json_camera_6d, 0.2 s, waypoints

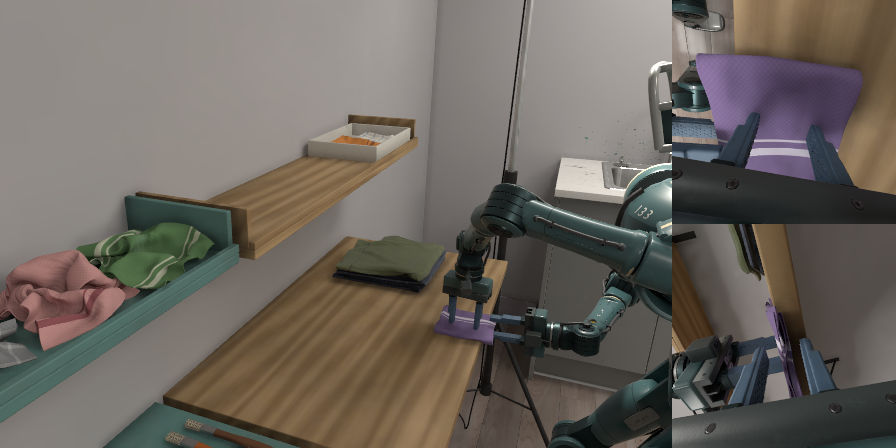R 398 257 1401, -91 -7 42, 6 95 30, 35. L 321 242 1399, -1 94 34, -87 -18 47, 52. Base. Camera 1509, 1 -94 -33
{"right": {"position": [0.398, 0.257, 1.401], "rotation": [0.420, -0.302, 0.856, 0.063, 0.950, 0.305], "gripper": 0.035}, "left": {"position": [0.321, 0.242, 1.399], "rotation": [-0.502, 0.289, -0.815, -0.865, -0.178, 0.469], "gripper": 0.052}, "base": [0.000, 0.000, 0.000]}

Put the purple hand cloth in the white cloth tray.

{"right": {"position": [0.392, 0.258, 1.399], "rotation": [0.419, -0.300, 0.857, 0.062, 0.951, 0.303], "gripper": 0.035}, "left": {"position": [0.322, 0.244, 1.399], "rotation": [-0.502, 0.289, -0.815, -0.865, -0.175, 0.471], "gripper": 0.052}, "base": [0.000, 0.000, 0.000]}
